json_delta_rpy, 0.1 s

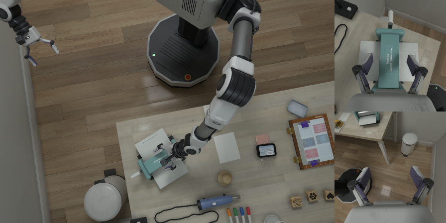R 640 -341 242, 32 72 -62, 88 -46 -7, 96. L 725 304 141, 61 -28 -74, -42 -91 0, 85. Camera 628 264 1246, -9 -5 -99, -56 83 1

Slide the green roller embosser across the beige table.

{"left": {"position": {"x": 1.7, "y": -0.6, "z": -6.7}}}
